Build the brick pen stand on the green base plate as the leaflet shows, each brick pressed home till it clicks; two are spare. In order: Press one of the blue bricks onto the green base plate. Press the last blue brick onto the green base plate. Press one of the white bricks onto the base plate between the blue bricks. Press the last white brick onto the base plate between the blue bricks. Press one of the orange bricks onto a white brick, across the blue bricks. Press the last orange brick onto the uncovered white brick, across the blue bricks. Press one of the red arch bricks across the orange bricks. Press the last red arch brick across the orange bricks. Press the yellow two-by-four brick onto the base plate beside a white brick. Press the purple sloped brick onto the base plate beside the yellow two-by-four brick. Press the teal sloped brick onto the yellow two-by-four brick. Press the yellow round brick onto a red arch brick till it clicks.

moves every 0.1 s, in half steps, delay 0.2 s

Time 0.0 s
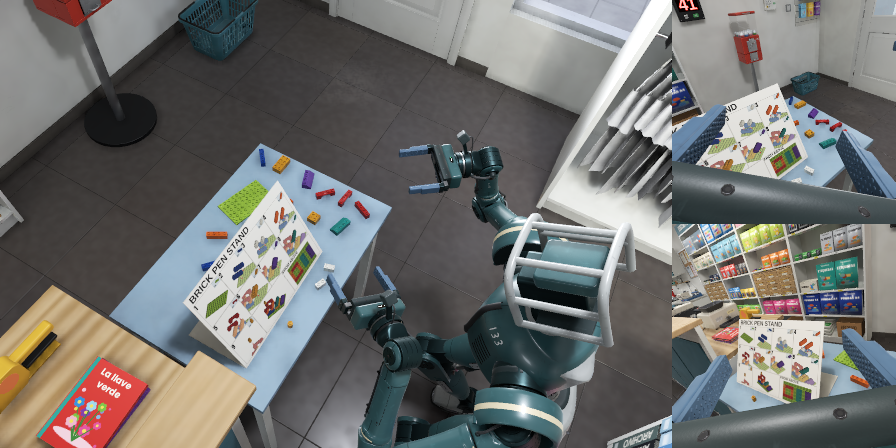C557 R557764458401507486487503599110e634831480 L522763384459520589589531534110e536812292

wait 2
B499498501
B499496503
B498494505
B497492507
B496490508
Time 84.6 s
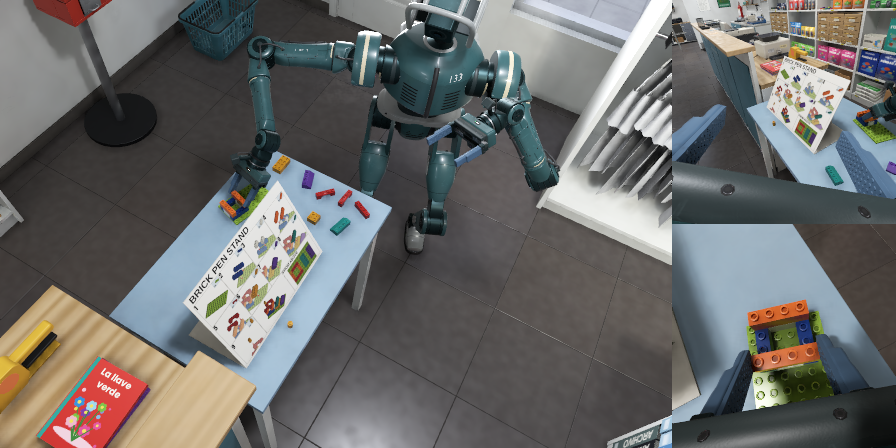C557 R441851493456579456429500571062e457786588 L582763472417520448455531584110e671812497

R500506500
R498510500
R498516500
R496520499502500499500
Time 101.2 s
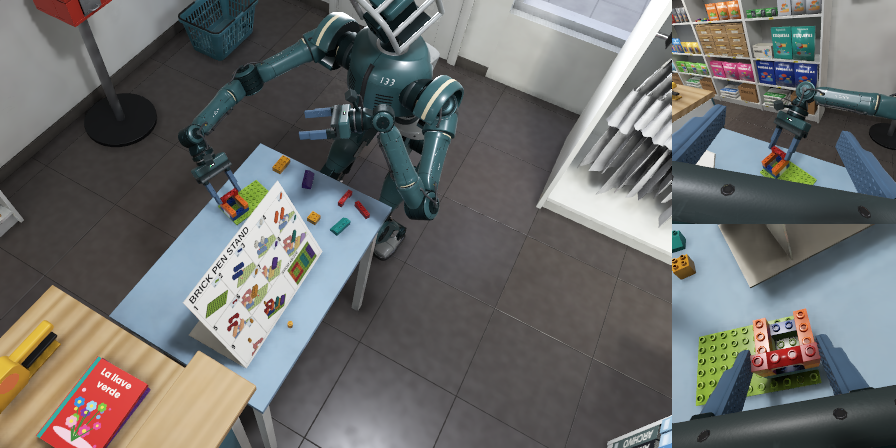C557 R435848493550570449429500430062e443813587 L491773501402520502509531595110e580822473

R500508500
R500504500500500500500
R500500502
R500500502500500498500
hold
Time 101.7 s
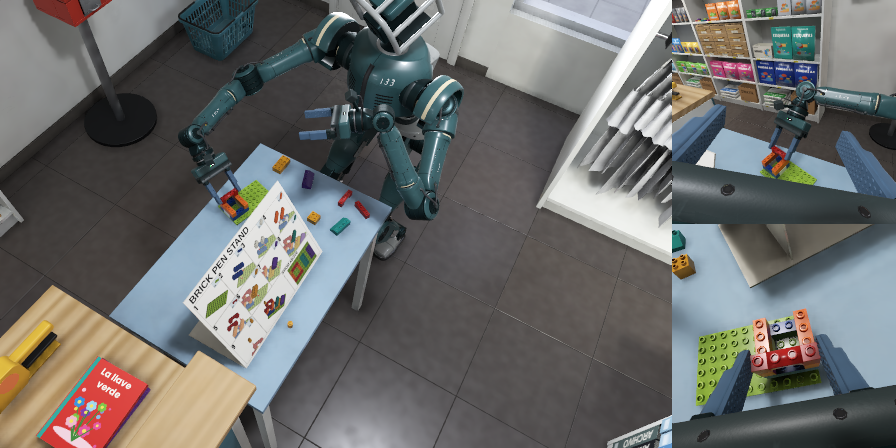C557 R435848493550570449429500430062e443813587 L491773501402520502509531595110e580822473

hold
hold
R500500500500500500510
hold
hold
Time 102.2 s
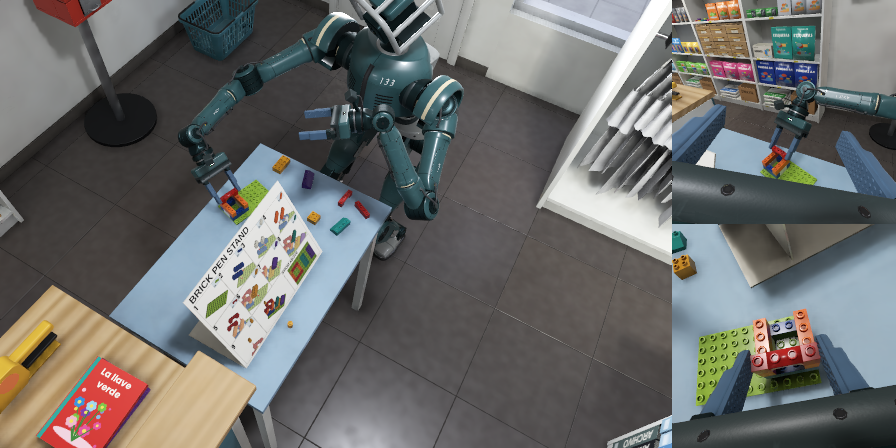C557 R435848493550570449429500430062e443813587 L491773501402520502509531595110e580822473

hold
R500488500
R500470500
R514450501
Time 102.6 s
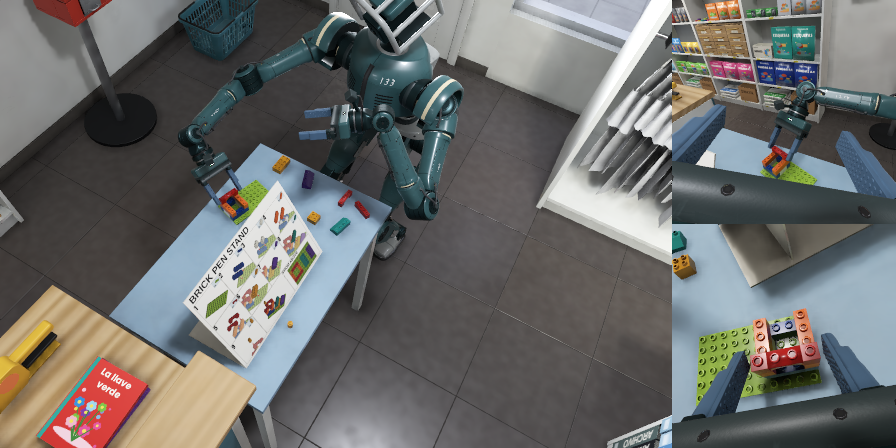C557 R435848493550570449429500430072e443813587 L491773501402520502509531595110e580822473

R538438503498496500500
R567446504499494498503
R589474507499494498500
R601498508497494497503
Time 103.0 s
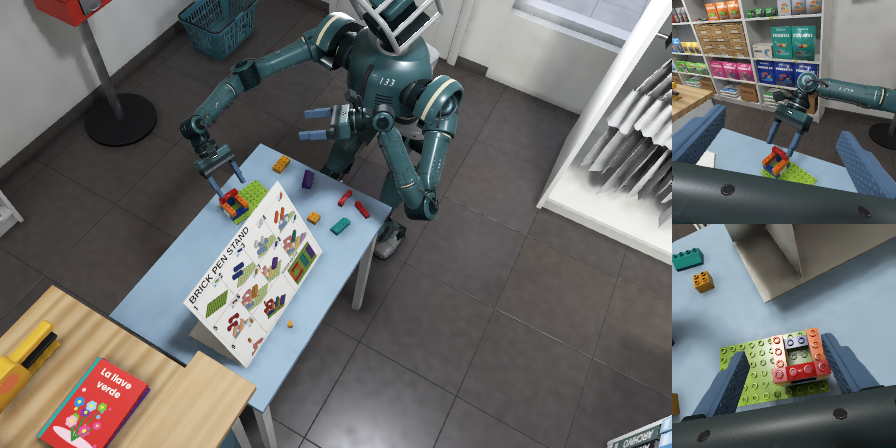C557 R439838494551569449430500429072e442810589 L491773501402520503509531595110e580822473

R602510510497494497500
R603516508499494496503
R603518508499494496500
R601518508497494497500
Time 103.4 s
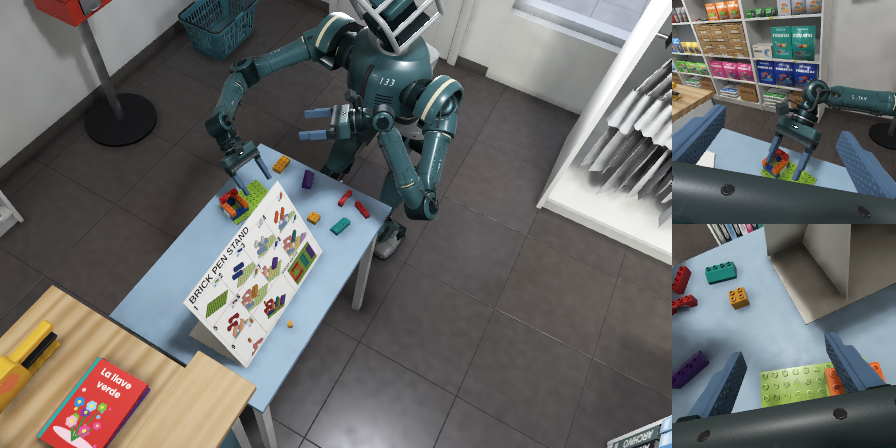C557 R461836496554568450433499426081e440814596 L491773501402520503509531595110e580822473

R602518510497492497500
R602518510499492498505
R601518508499494498500
R601518508499494496503
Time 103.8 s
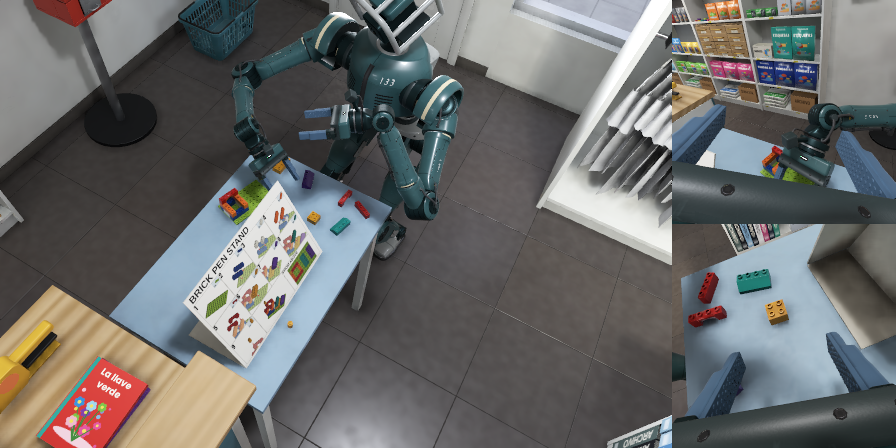C557 R483840498558566452436500423086e441819598 L491773501402520503509531595110e580822473

R603516508497494495500
R603518508497494497500
R600518510499494498500
R599516509499494498500
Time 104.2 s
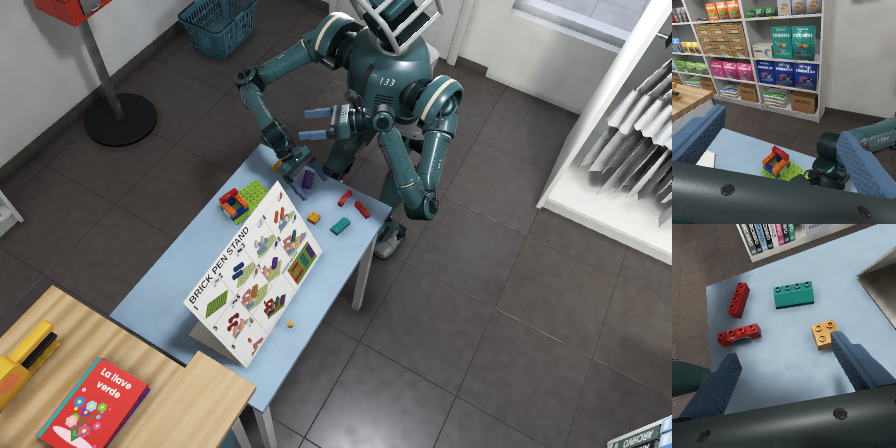C557 R505844500561564453440500420089e444824595 L491773501402520502509531595110e580822473

R590514510499494498500
R570512507499496498500
R542506504
R518504502500498500500
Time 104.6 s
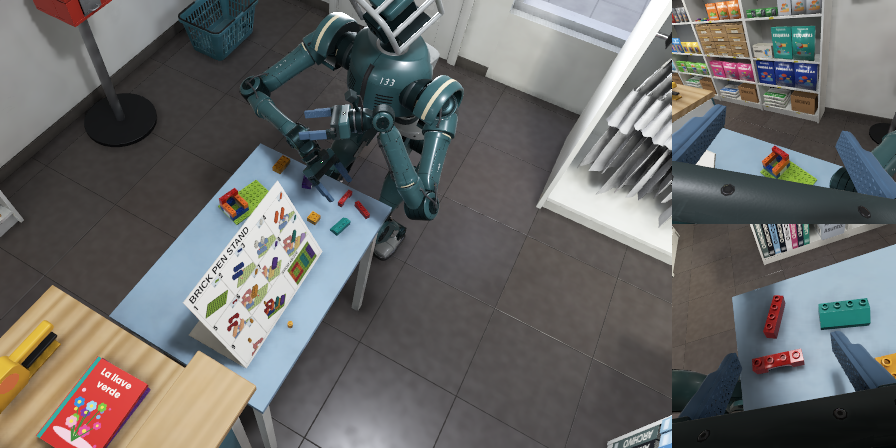C557 R523847502564562455443500418089e448828589 L491773501402520502509531595110e580822473

hold
hold
hold
R498520500500502500492
R498540500500502500489
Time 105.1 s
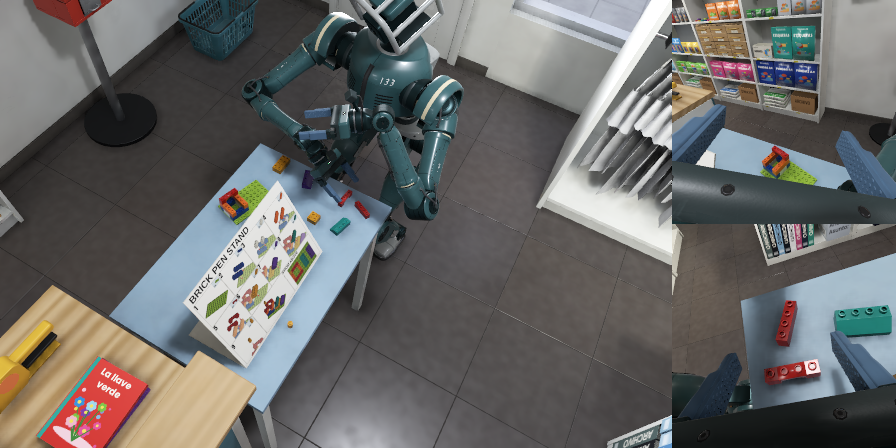C557 R528848503565562456444500417089e450829587 L491773501402520502509531595110e580822473

R500544502
R498536501
R500526500
R500518500
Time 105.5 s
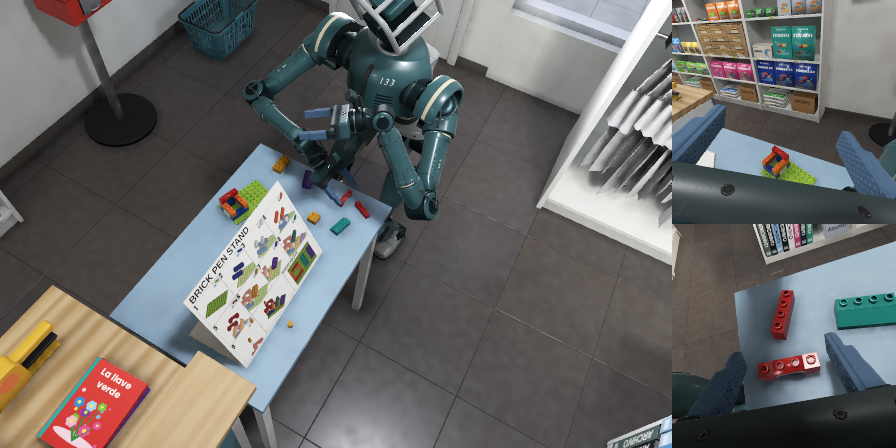C557 R528854503565562455443500418078e451832589 L491773501402520502509531595110e580822473

R500510500
hold
R500502500
R500500500500500500476
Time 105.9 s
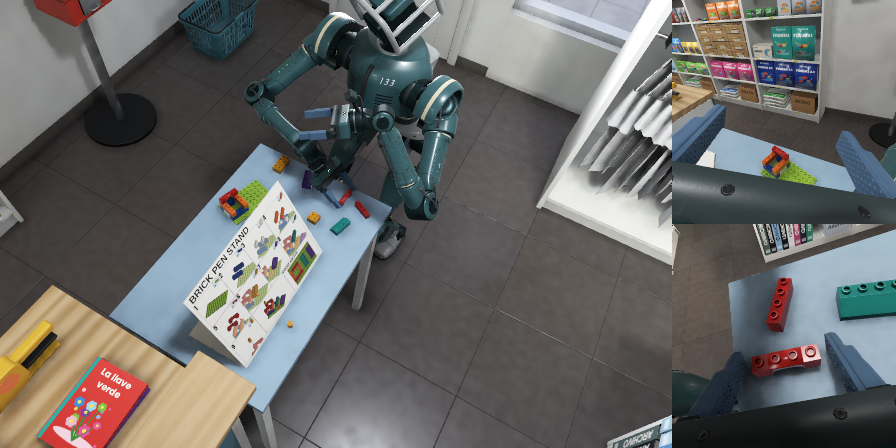C557 R528858503565562455443500418078e451834590 L491773501402520502509531595110e580822473

R500500500
hold
hold
hold
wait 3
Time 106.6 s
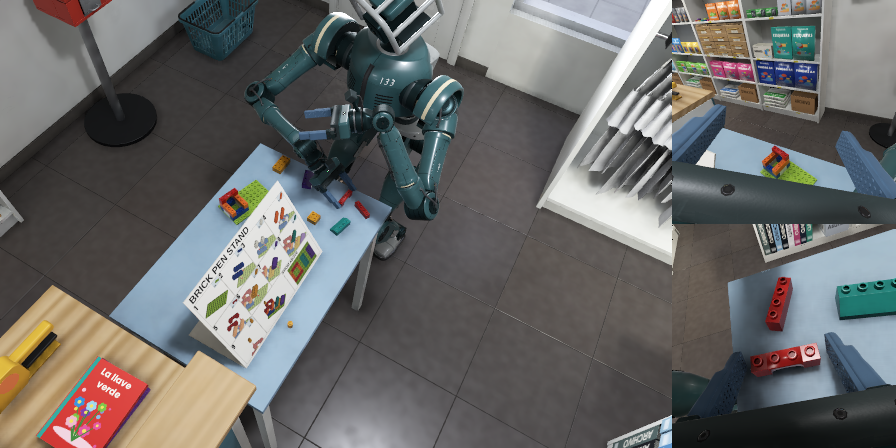C557 R528858503565562455443500418076e451834590 L491773501402520502509531595110e580822473

hold
hold
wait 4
R494480499
R483462496500502500500e484476498
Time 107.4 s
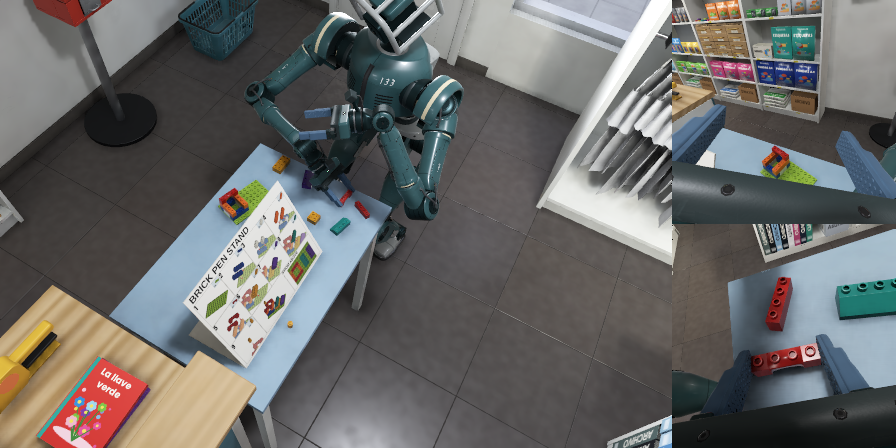C557 R528858503565562455443500418062e451834590 L491773501402520502509531595110e580822473

R449458490500504500500
R415464484498506500500
R394472478498506500500
R392478478500506500500
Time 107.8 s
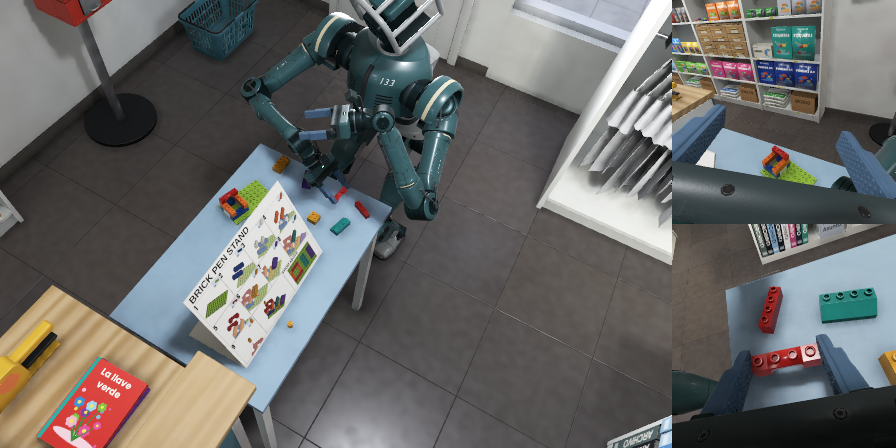C557 R521852501564562454441500419062e449830590 L491773501402520502509531595110e580822473

R393480476500506500500
R392480478500506500500
R392482478500508500500
R392482478500508500500
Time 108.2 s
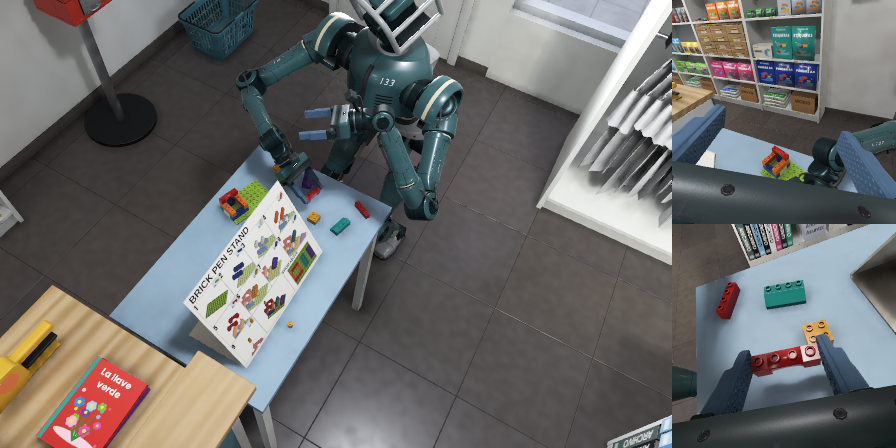C557 R498847497562561451438500421062e445825595 L491773501402520502509531595110e580822473

R392482478500506500500
R394482478500506500500
R394480478500508502500
R392480478500508502500
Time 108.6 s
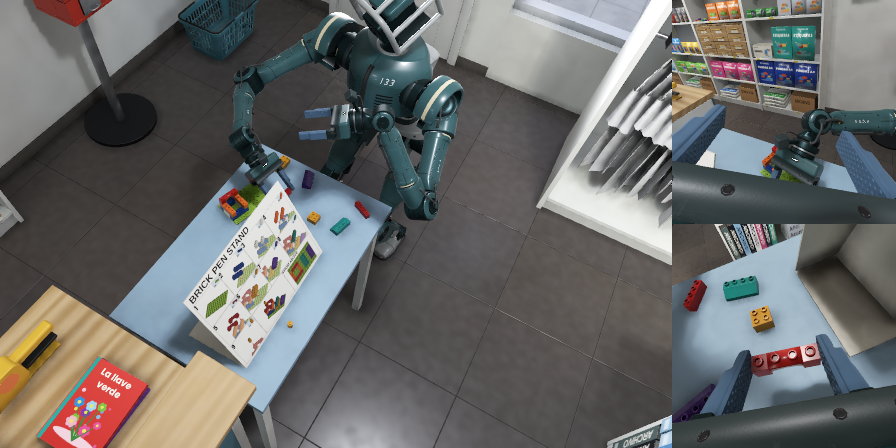C557 R475843492560561448435500424062e443822595 L491773501402520502509531595110e580822473

R395484476500508500500
R400490478500506500500
R423508486501506502500
R447524489
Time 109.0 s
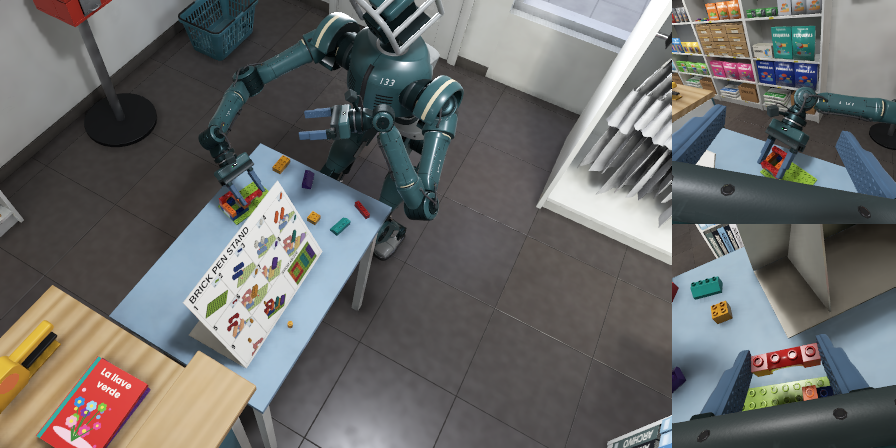C557 R453839487557561445431500428062e443816589 L491773501402520502509531595110e580822473

R472530495500504500500
R490524498500502500500
hold
hold
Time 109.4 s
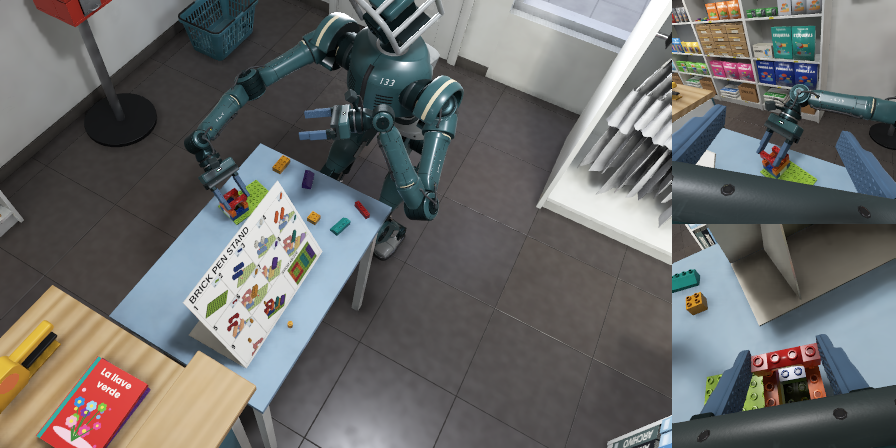C557 R443843485556561444429500430062e446814583 L491773501402520502509531595110e580822473

hold
R502504500
R502508500
R502508500
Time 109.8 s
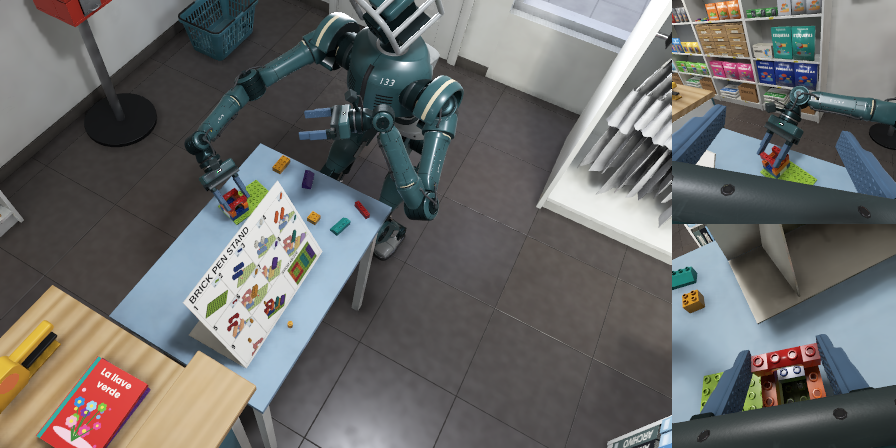C557 R443844484555562444429500430062e446814583 L491773501402520502509531595110e580822473

hold
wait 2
R500502500
R500504500
R500506500
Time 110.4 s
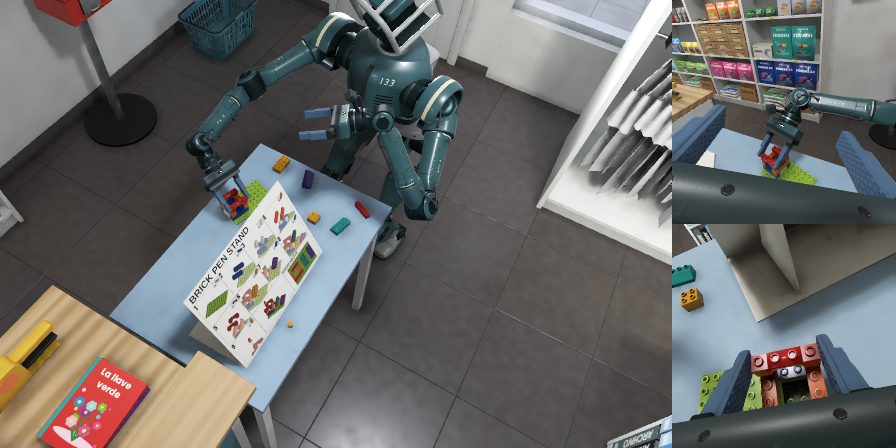C557 R444845485555562444429500430062e446815583 L491773501402520502509531595110e580822473

R500506500
R500510498
R502512499
R502516499501500502500
